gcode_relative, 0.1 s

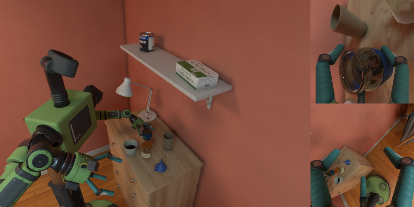R 417 -255 518, 73 34 -60, 42 -91 -1, 102. L 345 453 87, 81 -6 -58, -35 -85 -40, 90. Camera 637 -607 1071, -20 81 -55, 97 25 2

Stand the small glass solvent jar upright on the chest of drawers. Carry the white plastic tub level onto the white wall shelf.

T1 G91 G1 X0.0 Y0.0 Z0.0 A0.0 B0.0 C0.0 S102.0
T2 G91 G1 X-0.2 Y-0.1 Z-5.1 A0.0 B0.0 C0.0 S80.9
